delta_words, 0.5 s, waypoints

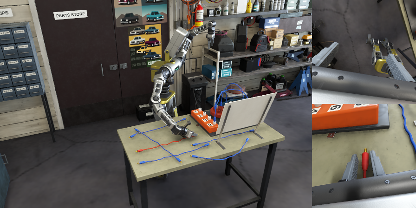R 265 1126 1680, 72 51 47, 55 0 -84, 28. L 512 631 2464, 0 100 0, -42 0 -91, 110. Base. Camera 1151, -2 45 89, 100 4 0

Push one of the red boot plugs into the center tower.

R down 8 tipaway 0 L right 0
